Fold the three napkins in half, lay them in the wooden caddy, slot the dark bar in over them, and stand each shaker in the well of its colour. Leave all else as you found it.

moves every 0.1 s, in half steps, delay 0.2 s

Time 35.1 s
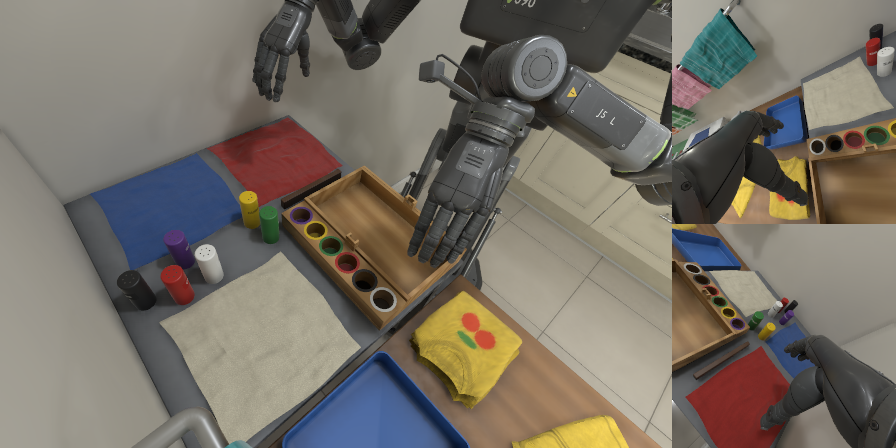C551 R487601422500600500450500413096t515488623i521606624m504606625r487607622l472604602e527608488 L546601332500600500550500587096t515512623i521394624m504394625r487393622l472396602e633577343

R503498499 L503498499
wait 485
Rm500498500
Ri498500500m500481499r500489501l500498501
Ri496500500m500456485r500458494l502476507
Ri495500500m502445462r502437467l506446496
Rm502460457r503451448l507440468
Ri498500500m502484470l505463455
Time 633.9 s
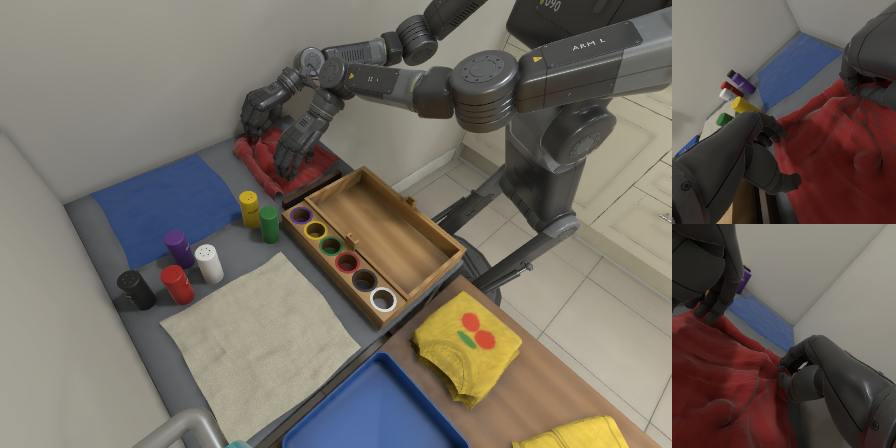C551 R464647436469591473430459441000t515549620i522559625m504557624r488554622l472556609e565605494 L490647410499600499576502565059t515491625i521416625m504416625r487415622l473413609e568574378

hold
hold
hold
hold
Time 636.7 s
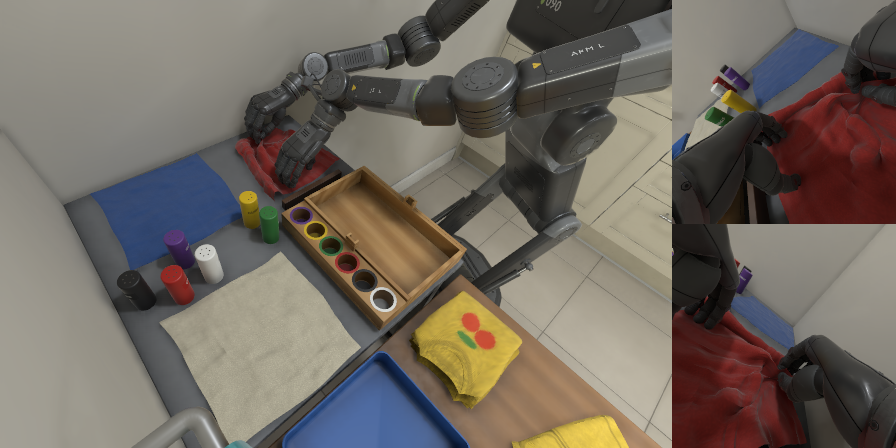C551 R465650438467590471432456442000t515549620i522559625m504557624r488554622l472556609e567606494 L490652410497600501577502564060t514491624i521416625m504416625r487415622l473414609e569577379

Lt502483499i500507500m500505500l500502500
Lt502478497i500509499m500507499r500503500l500503500
Lt502484498i500506499m500507499r500504500l500505500
Lt501490499m500506500r500506500l500506500
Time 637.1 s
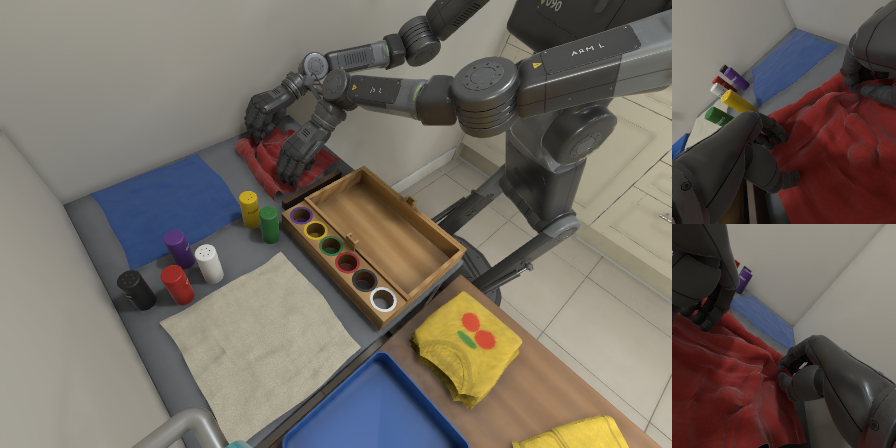C551 R465650438467590471432456442000t515549620i522559625m504557624r488554622l472556609e567606494 L490652411497600502577501564047t515483624i521424625m504419625r487422622l473420609e570577379

Lt500498500m500505500r500506500l500506500
Lt500500501r500505500
Lt500502501i500499501m500503500r500501500l500501500
Lt500506501i500497501m501500500r500496500l500496500
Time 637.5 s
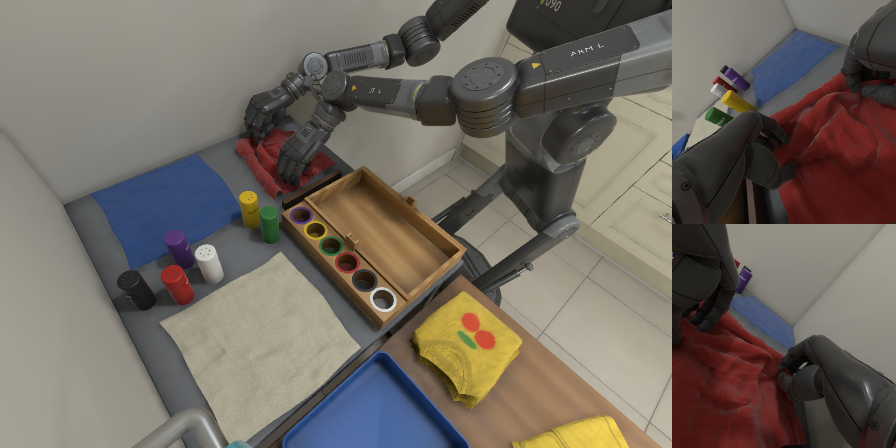C551 R465650438467590471432456442000t515549620i522559625m504557624r488554622l472556609e567606494 L490653410496600501577502564032t516474623i521429624m504424625r487429622l473427609e570577379

Lt499509501i500495501m500498501r500493500l500494500
Lt499510501l500495500
Lt499511501m500498500
Lt499512501m500497500
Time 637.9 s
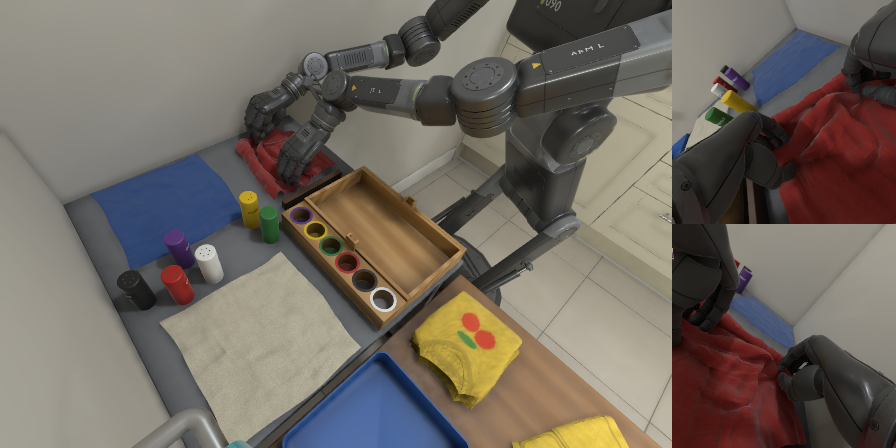C551 R465650437467590471432456442000t515549620i522559625m504557624r488554622l472556609e567606494 L490653410496600501577502564034t516474623i521425625m504426625r487425622l473423609e570577379

Lt499513501
Li500502500m500500501r500502500l500502500
hold
Lt499505502i500503500m500502501r500503500
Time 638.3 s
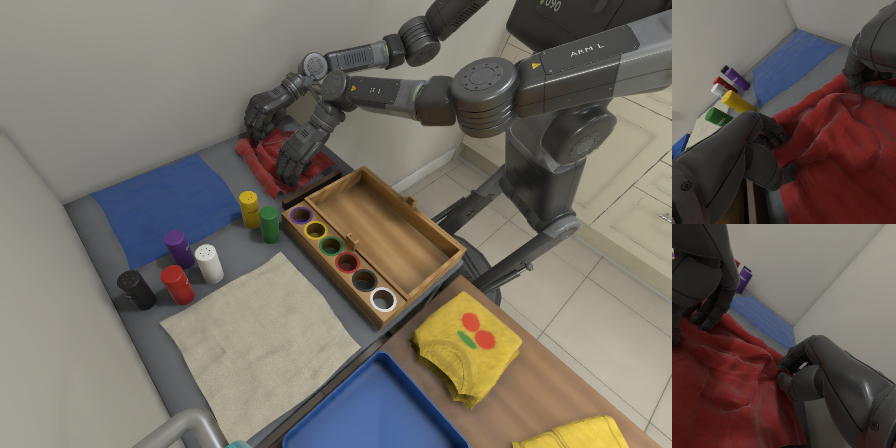C551 R465650437467590471432456442000t515549620i522559625m504557624r488554622l472556609e567606494 L490653410496600501577502564038t516477623i521424626m504424625r487423622l473422609e570577379

Lt500498501m500501500r500506500l500505500
Lt501486498i500508499m500504499
Lt502476493i500513497m500508497r500505500l500505500
Lt502477493i500512497m500508498r500503500l500504500
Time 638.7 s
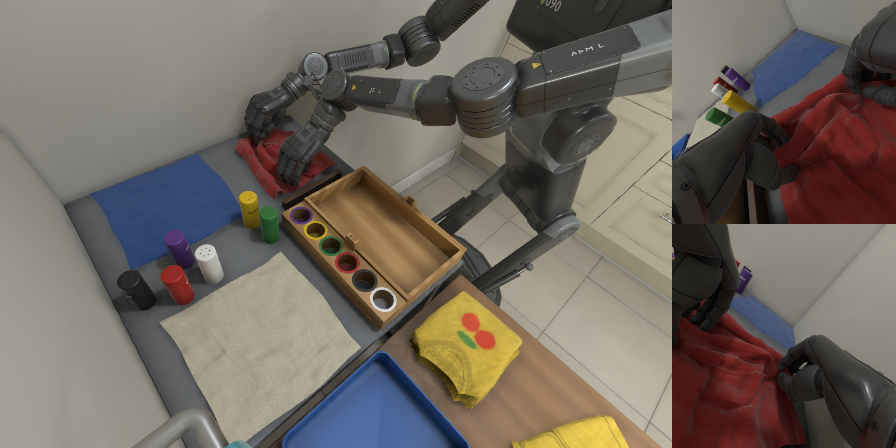C551 R465650438467590471432456442000t515549620i522559625m504557624r488554622l472556609e567606495 L490652410496600501577502564037t515478624i521427625m504425626r487428622l473426609e569577379

Lt501487496m500506499r500504500l500504500
Lt499501502i500501501m500504501r500504500l500504500
Lt499508504i500498501r500504500l500504500
Lt499509504m500502501r500504500l500504500
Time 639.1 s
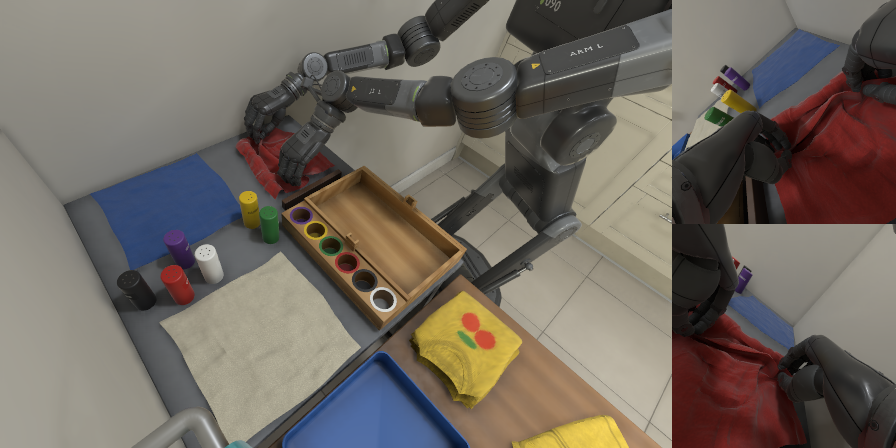C551 R465650438467590471432456442000t515549620i522559625m504557624r488554622l472556609e567606494 L490653410496600501577502564005t517456618i521440623m504432623r487433622l473431609e570577379

Li500499501m500503501r500504500l500504500
Lt500505501i500499501
Lt500505501i500499501m500502500
Lm500502500
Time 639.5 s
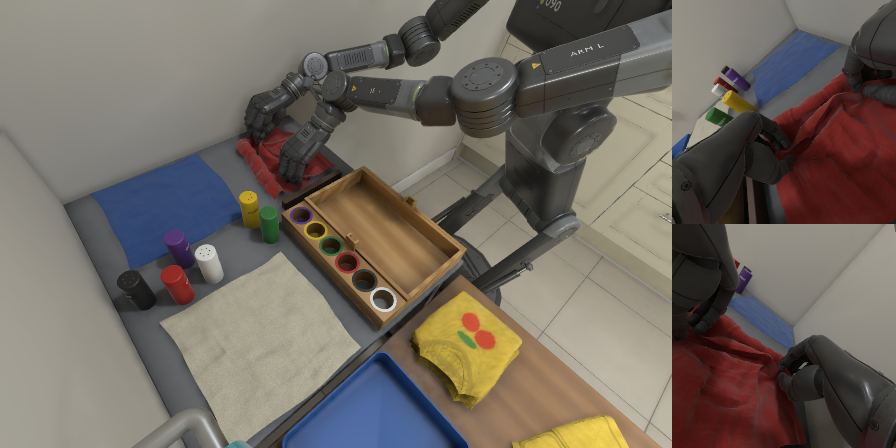C551 R465650438467590471432456442000t515549620i522559625m504557624r488554622l472556609e567606495 L490653410496600500577503564014t516464622i521437624m504432625r487438622l473436609e570577379

Lt499503501
Lt499504501i500499500
hold
hold
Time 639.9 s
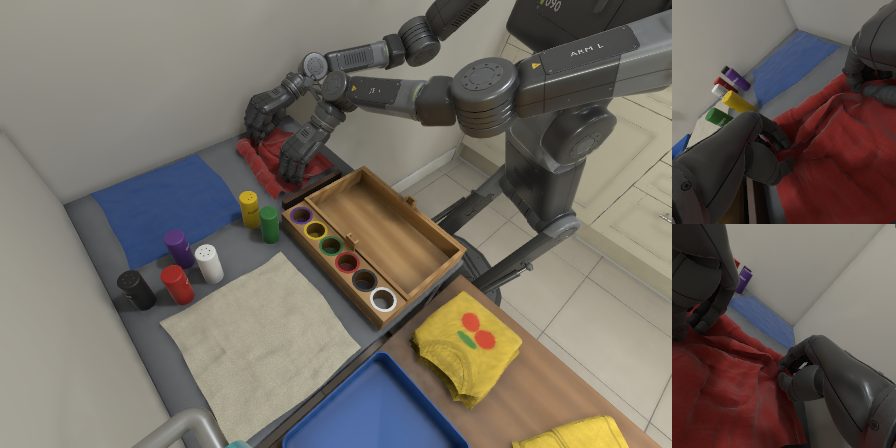C551 R465650438467590471432456442000t515549620i522559625m504557624r488554622l472556609e567606495 L490653410496600500577503564016t516466623i521437625m504433625r487439622l473437609e570577379

hold
Lt499505501
hold
hold
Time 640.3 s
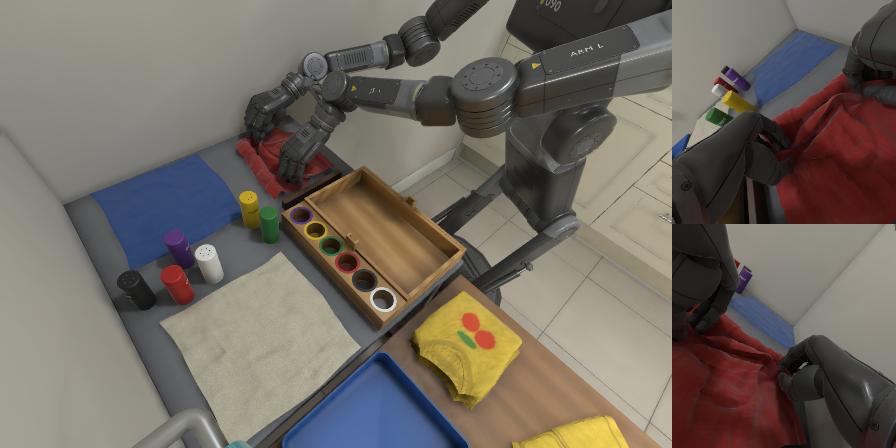C551 R465650438467590471432456442000t515549620i522559625m504557624r488554622l472556609e567606495 L490653410496600500577503564017t516466623i521436625m504433625r487439622l473437609e570577379

hold
hold
hold
hold
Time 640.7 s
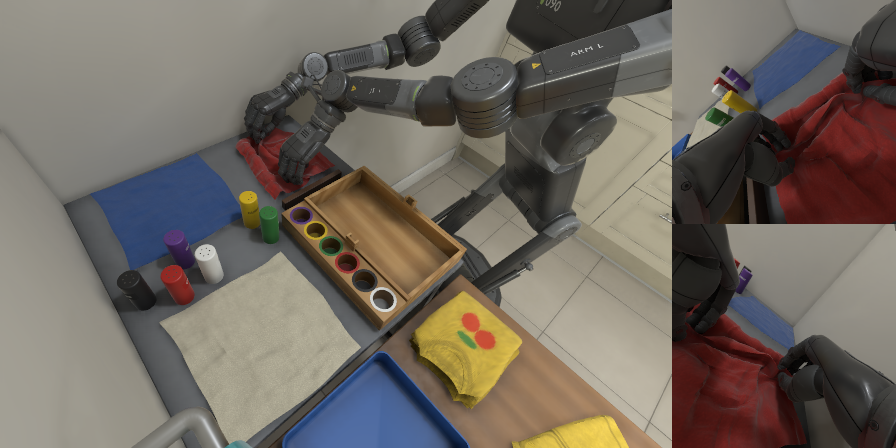C551 R465650438467590471432456442000t515549620i522559625m504557624r488554622l472556609e567606495 L490653410496600501577503564017t515467623i521436625m504433625r487439622l473437609e570577379

hold
hold
hold
hold
